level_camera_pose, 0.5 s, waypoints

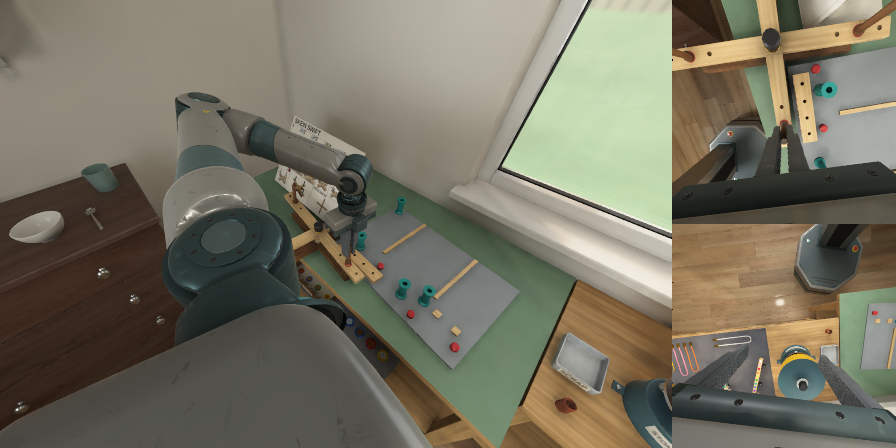R 628 298 -91, 0 100 0, -47 0 88, 128. L 35 560 445, -1 100 1, 81 0 58, 10. Base. Head 62 45. Camera 689, 0 71 70, 100 0 0
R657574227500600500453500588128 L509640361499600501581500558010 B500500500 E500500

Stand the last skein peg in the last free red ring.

R657575227 L509644360496600507581499558000
